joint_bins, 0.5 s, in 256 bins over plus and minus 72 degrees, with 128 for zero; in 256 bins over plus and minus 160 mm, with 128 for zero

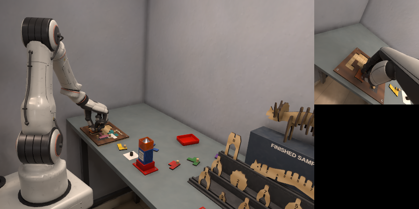R joints -46 11 126 -73 35 97, 493 318 42, 3 5 -100, 100 -9 3, 1, tips 21 55 177, 34 75 179, 9 79 178, -14 59 87, -30 57 79. Torso joints 493. Base. Camera -255 -775 665, 70 62 -34, 67 -74 5

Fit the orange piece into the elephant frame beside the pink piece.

128 128 129 127 126 131 0 128 128 128 128 128 128 128 128 128 128 128 128 128 128 128 128 128 128 128
